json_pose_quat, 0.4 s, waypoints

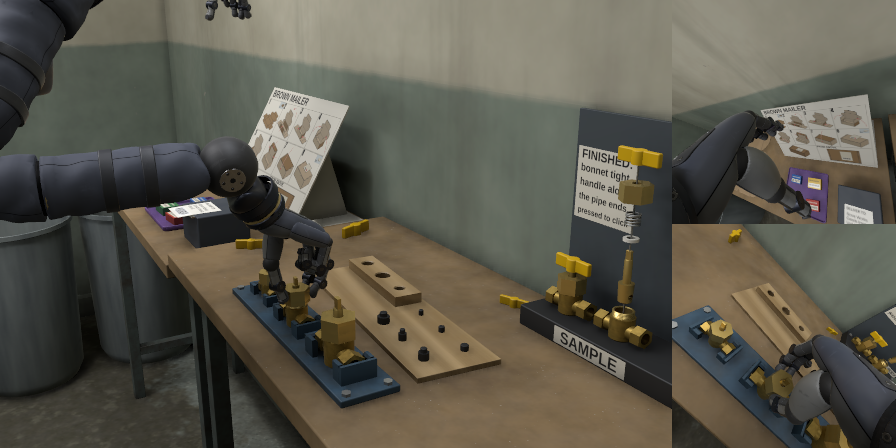R 157 -497 64, 0 1 -100, 93 -38 0, 28, tips 15 25 124, 24 68 125, 6 69 125, -10 43 56, -22 41 51. L 580 -94 427, 0 0 -100, -100 0 0, 96, tips 15 12 123, 21 -106 124, 4 -106 125, -13 -107 122, -28 -104 102. Base. Camera -624 -1000 448, 83 47 -30, 48 -88 -3
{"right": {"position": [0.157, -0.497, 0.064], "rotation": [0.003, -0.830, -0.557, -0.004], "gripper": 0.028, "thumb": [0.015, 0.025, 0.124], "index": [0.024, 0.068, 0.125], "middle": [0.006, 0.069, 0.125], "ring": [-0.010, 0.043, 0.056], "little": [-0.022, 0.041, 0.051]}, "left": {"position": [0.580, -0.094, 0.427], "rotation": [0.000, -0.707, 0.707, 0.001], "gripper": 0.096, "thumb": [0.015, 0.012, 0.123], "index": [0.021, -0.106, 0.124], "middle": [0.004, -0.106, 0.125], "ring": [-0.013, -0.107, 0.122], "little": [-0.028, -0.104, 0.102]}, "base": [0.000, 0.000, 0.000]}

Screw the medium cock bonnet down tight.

{"right": {"position": [0.158, -0.496, 0.064], "rotation": [0.000, -0.973, -0.233, 0.000], "gripper": 0.014, "thumb": [0.017, 0.045, 0.118], "index": [0.022, 0.059, 0.123], "middle": [0.006, 0.058, 0.122], "ring": [-0.010, 0.044, 0.056], "little": [-0.021, 0.041, 0.051]}, "left": {"rotation": [0.000, -0.707, 0.707, 0.000]}}
